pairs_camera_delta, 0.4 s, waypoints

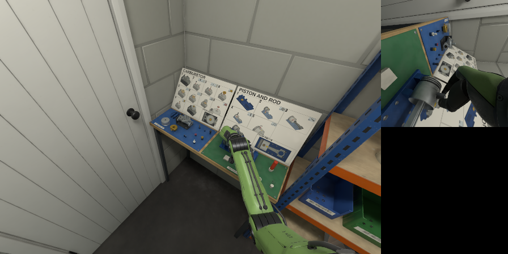R 229 45 828, 58 4 81, -69 -50 52, 4, tips 15 34 124, 16 60 125, 7 45 62, -10 43 56. Base. Camera 703, 0 -72 -69

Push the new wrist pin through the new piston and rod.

position x=+0 y=+3 z=+2 rotation rx=+0.0 ry=-0.1 rz=-0.1 grip=-4 thumb thumb_x=+1 thumb_y=+8 thumb_z=-2 index index_x=+2 index_y=-7 index_z=-2 middle middle_x=+0 middle_y=+0 middle_z=+0 ring ring_x=+0 ring_y=+0 ring_z=+0 | base forward=+0 left=+0 turn_left=+0.0
